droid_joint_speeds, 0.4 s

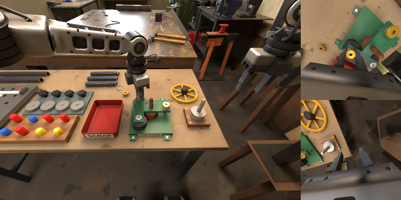R joints 128 63 -123 104 -74 88 -138, 420 -323 981, 0 0 -100, -10 -99 0, 50. L joints 102 16 -110 81 104 -75 -6, 486 44 888, 0 0 -100, -93 -38 0, 27. Torso joints 358. Base. Head 0 46. Camera 121 0 1233, 70 0 -72, 0 -100 0

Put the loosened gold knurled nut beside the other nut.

[0.00, 0.00, 0.00, 0.00, 0.00, 0.00, 0.00, 0.55, 0.08, -0.04, -0.13, -0.01, 0.13, 0.08, 2.15, 0.86, 0.002, 0.000, 0.000, 0.000, 0.00, 0.00]
